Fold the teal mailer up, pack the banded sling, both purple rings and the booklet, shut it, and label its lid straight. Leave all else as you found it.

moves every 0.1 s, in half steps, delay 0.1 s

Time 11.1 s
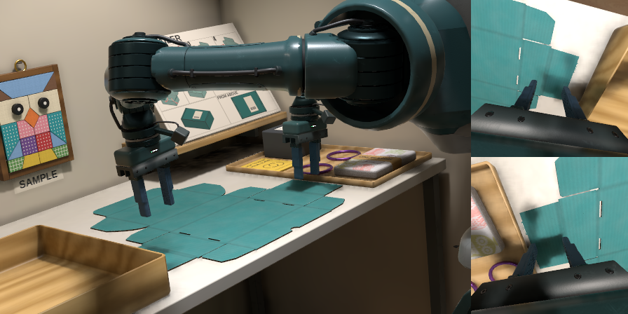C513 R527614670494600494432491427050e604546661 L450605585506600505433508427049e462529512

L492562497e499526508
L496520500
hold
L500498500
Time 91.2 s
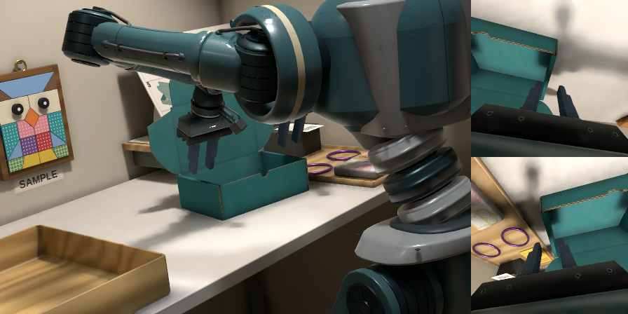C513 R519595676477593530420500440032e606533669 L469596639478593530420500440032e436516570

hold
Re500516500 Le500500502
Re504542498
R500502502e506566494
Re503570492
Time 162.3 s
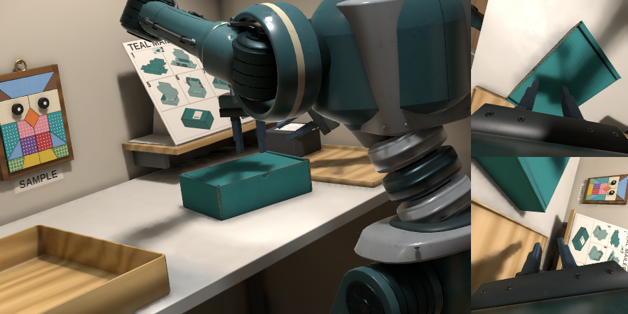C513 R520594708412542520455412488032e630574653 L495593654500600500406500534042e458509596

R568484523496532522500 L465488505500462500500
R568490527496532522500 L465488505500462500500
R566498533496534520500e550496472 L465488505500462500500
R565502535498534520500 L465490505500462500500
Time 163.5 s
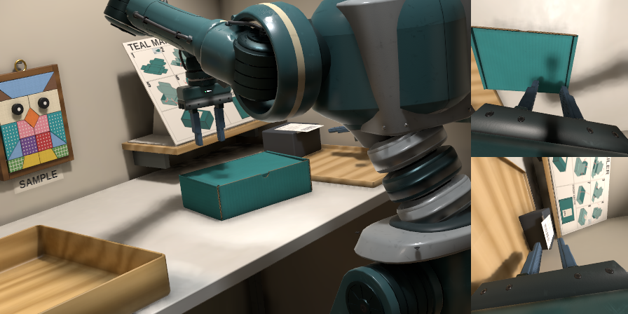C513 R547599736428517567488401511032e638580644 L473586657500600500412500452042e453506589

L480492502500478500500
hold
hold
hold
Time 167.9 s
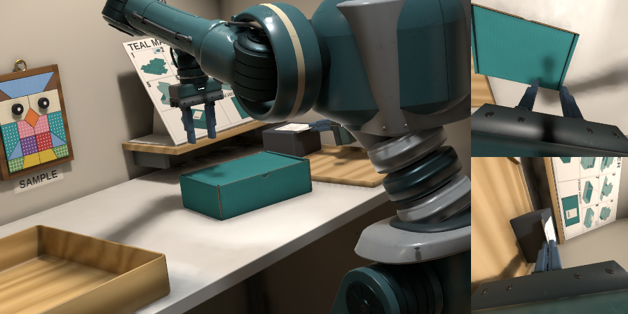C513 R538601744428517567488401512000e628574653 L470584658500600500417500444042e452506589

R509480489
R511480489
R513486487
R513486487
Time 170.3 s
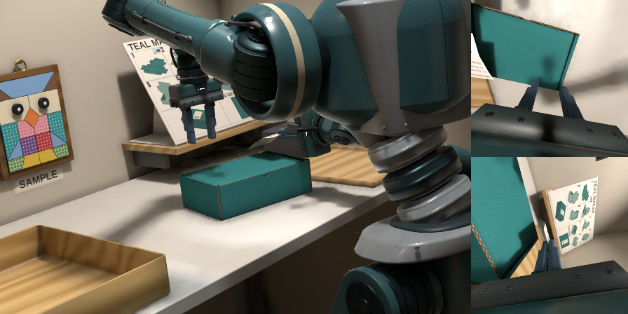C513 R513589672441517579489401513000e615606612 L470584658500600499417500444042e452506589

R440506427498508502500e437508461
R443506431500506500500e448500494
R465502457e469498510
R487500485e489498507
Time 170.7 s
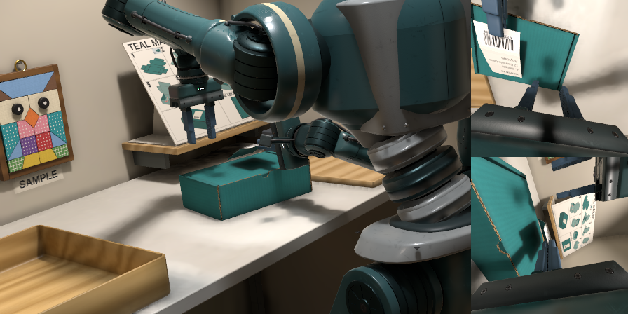C513 R500590657445517582490401514000e601608605 L470584658500600500417500444042e452506589

hold
hold
R500512502 L523512516
R500522502 L546522530
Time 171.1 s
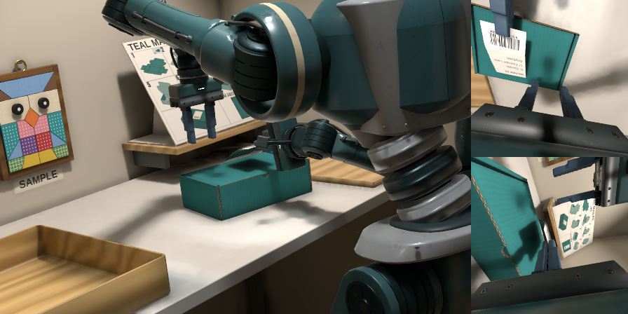C513 R500590657445517582490401514000e601608605 L472585659500600500417500444042e453506590

R500530504 L559528537500502500500
R500528502500502500500 L557526539
R500528500 L557526537
R500526498 L553526534
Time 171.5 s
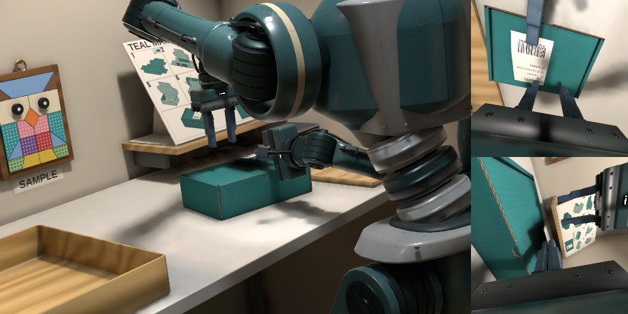C513 R500596657446517582490401514000e602608604 L483590666500600499417500444042e459510597

R502516498 L540530527e538518529
L527536518
R500500500 L517540511
L511540507
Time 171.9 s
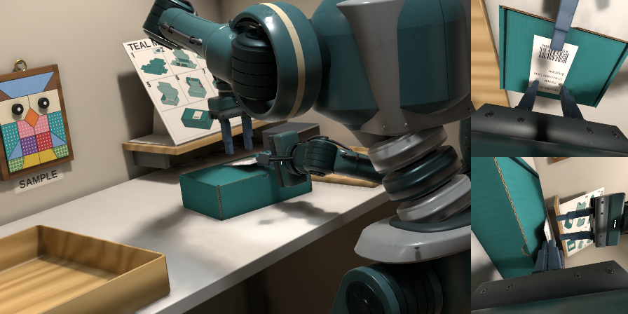C513 R500598657446517582491401514000e603609603 L491598671500600499417500444042e468517605

L506530504
L502520500
L500514500
L500512500
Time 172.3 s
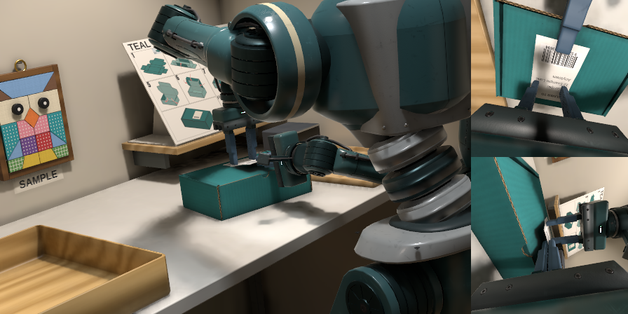C513 R500598657446517582490401514000e603609603 L491603672500600500417500444042e469520606

L500510500
hold
hold
R500500500500500500512
hold
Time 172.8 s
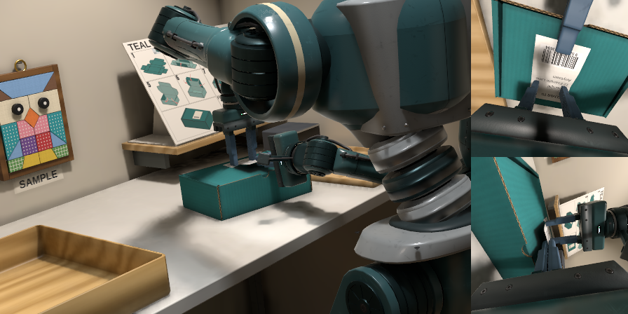C513 R500598657446517582491401514002e603609603 L491603672500600500417500444042e469520606

hold
hold
hold
hold
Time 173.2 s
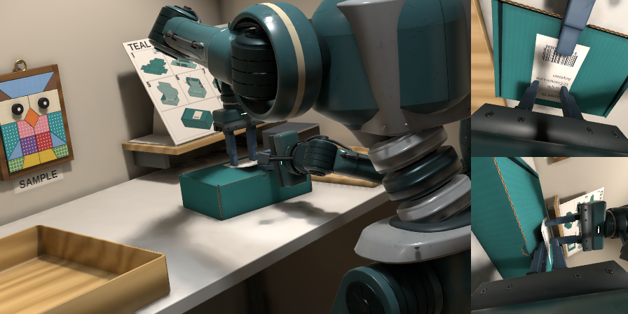C513 R500598657446517582491401514012e603609603 L491603672500600500417500444042e469520606

hold
hold
L500514500
R500500498e503498508 L500520500
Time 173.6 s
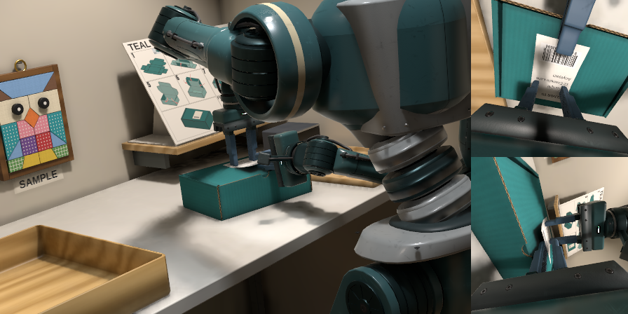C513 R500598657446517582491401514012e603609603 L491603672500600500417500444042e469520606

R507500491e509498515
R514500481e515500507
R516500477e518500505
R514500477e516500501
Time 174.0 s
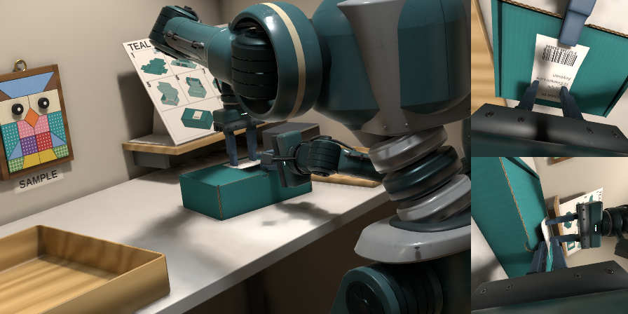C513 R503598653446517582491401514012e606608604 L491603672499600501417500444042e469520606

R509500487
hold
hold
hold
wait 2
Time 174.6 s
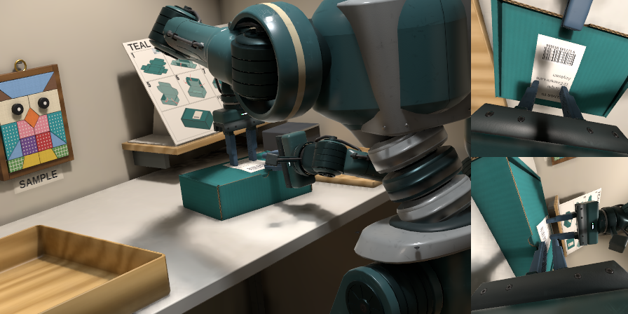C513 R504598651446517582491401514012e607608604 L491603672499600501417500444042e469520606

R498502504
hold
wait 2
R529490494e528498506 L500500498
R559480487e555496510 L502482494
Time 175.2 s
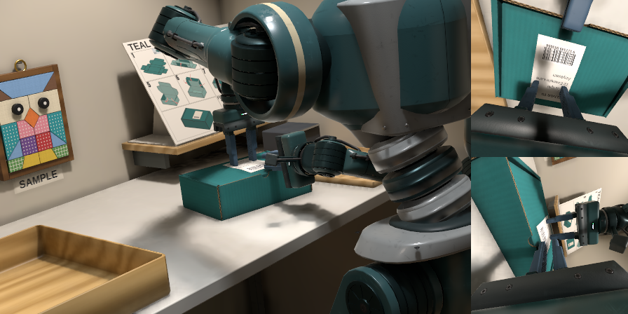C513 R504598651446517582491401514012e609608605 L491603672499600501417500444042e469520606

R573474496e567492513 L512474481
R571472512e567486515 L521480468
R568474531e564482523 L523498466
R563476543e562478529 L521510468
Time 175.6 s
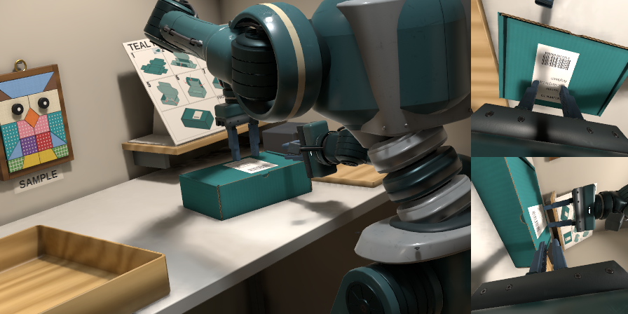C513 R517593651446517582490402514012e620607607 L494600668500600500417500444042e467516604

R560476549e562474531 L514514479
R560476549e562470531 L505516492
R560478547e564466531 L500518500
R555478542502500500528e560464529 L500514500
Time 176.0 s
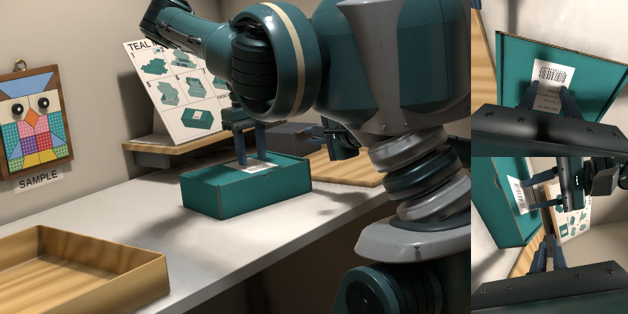C513 R532588662446518582490402515012e636599615 L497603664500600500417500444042e466516604

R534478527 L502492498
R513482511500500500500 L505474492
R502482502 L512474481
R500484500 L518490469e497474490
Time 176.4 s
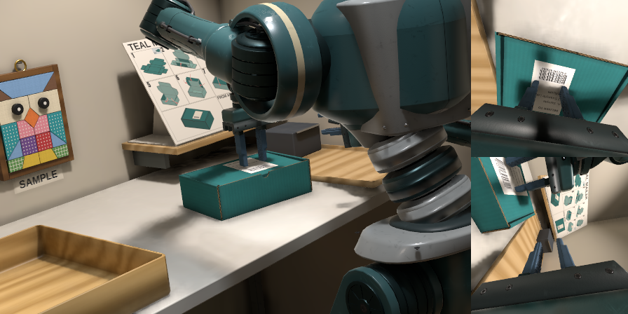C513 R539583667446517582491401514037e641596619 L497600663500600500417500444042e465513602

L523502466
L520510470
L511516483
L504518494
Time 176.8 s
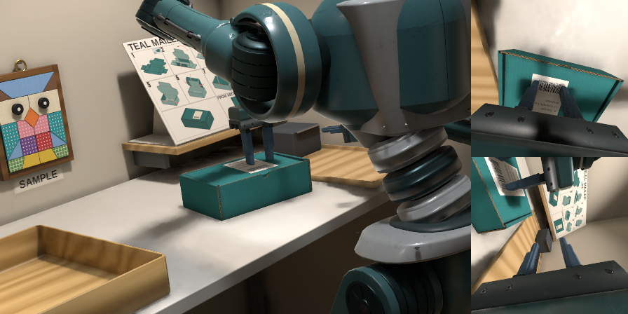C513 R539582667446517582490401514040e640596619 L502601656500600500417500444042e465510601

R500500500 L502518500
L500514500
L500508500
L498498500
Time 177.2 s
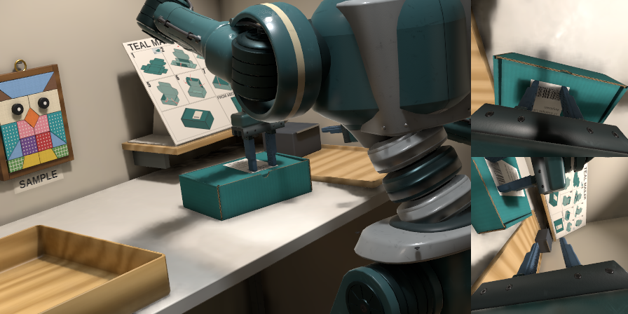C513 R539582667446517582490401514040e640596619 L502604656500600500417500444042e465512602

L494466496
L485430489e482456473
L464424471e467448455
L445442454e452456442
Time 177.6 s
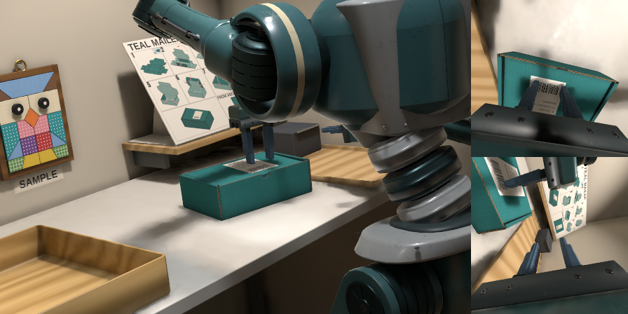C513 R539582667446517582491401514040e640596619 L500594654500600500417500444042e461505597

L432460444e443466433
L428464442e443472429
L428468440e444484425
L426468440e438502419
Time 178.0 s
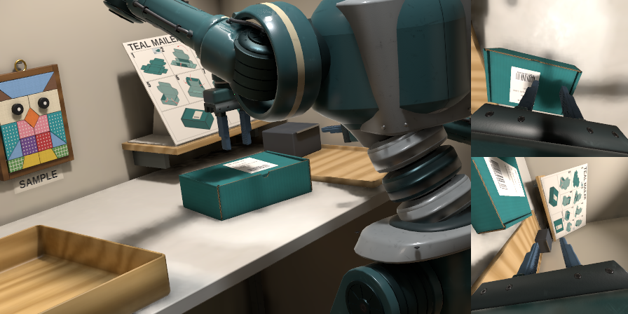C513 R539582667446517582491401514040e640596619 L486585642500600500417500444042e449499581

L426468442e442508417
L426468442e452504416
L428468440e457510414
L432470444500500502500e460522417
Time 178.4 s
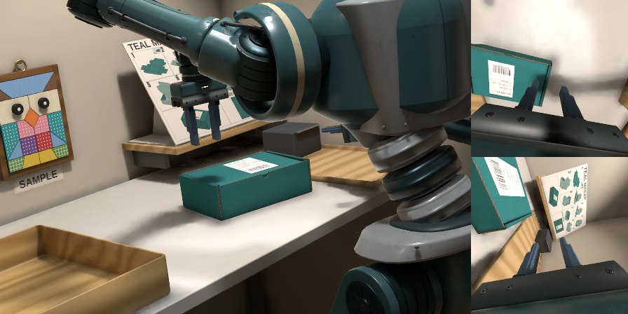C513 R539582667446517582490401514040e640596619 L471579630501600500417501444042e438501563

L457482464
hold
L500498500
hold
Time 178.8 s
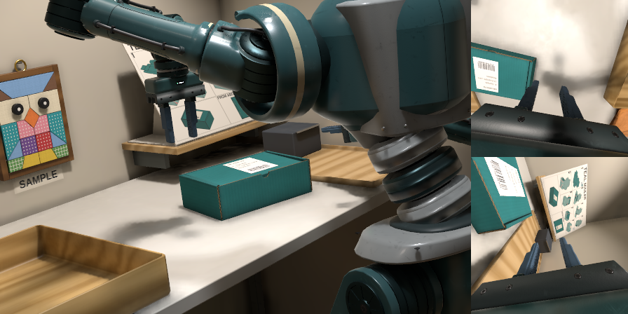C513 R539582667446517582490401514040e640596619 L463575623500600500417500445042e435503556

hold
hold
R500500498
hold
R500498498
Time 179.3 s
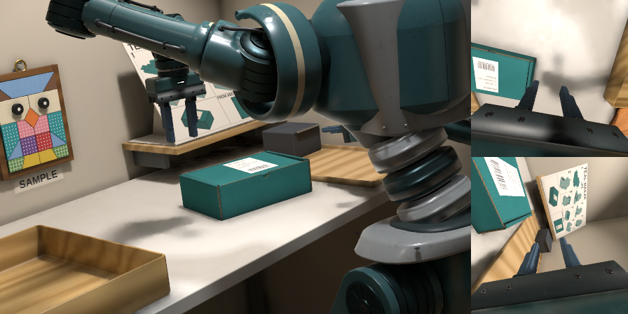C513 R539582667446517582490401514040e640596619 L463575623500600500417500444042e435503556

hold
hold
hold
hold
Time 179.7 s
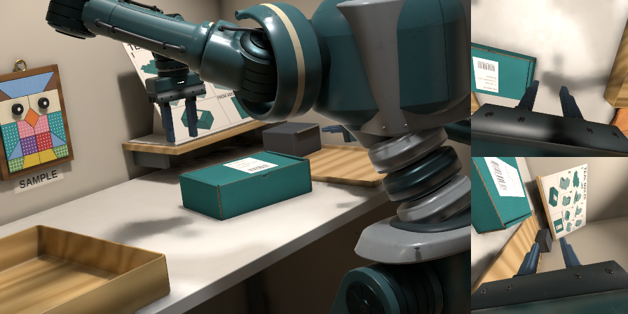C513 R539581667446517582490401514040e640596619 L463575623500600500417500444042e435503556

hold
hold
hold
hold
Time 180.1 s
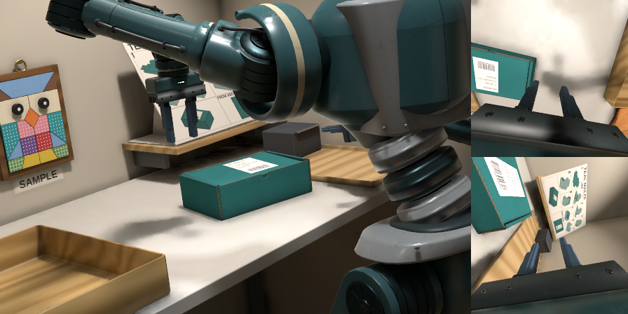C513 R539581667446517582490401514040e640596619 L463575623500600500417500444042e435503556

hold
hold
hold
hold
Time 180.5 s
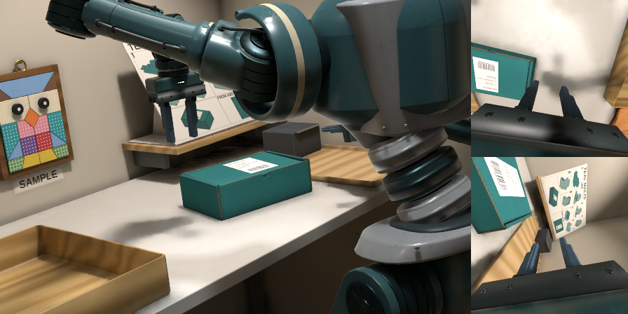C513 R539581667446517582490401514040e640596619 L463575623500600500417500444042e435503556

done
